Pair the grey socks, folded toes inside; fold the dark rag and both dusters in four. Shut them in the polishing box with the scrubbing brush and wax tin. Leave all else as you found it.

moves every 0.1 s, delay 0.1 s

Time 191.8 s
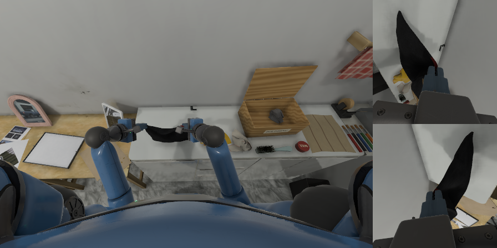C558 R500646339458568560502567426003e556651245 L452645338542567561499433574002e450651240 E500558

hold
R500500497 L500500497
R501500494 L500500495
R501501491501500501500 L500501491501500500500
R501501489502500501500 L499501488502500500500
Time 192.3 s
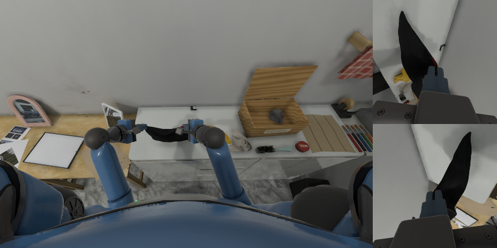C558 R501646337457568560502567426003e556651244 L452645337542567561499433574002e450651239 E500558

R501501488 L499501487
R501502487502501500500 L500502487502500500500
R501502488 L500503488502500500500
R501503489502500500500 L499504489502501500500
R501506492 L499505491
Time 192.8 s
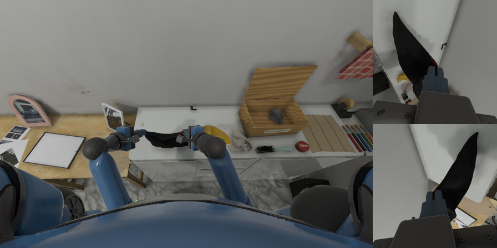C558 R501647331458565563501570428003e561650236 L452647330542565563499431572002e454650231 E500558

R501508495500500501500 L500507495
R500509502498500501500 L500509502498500500500
R500509508496500500500 L499510508496500500500
R500509512495500500500 L499509512495500500500
R500509513494500500500 L500509514495500500500
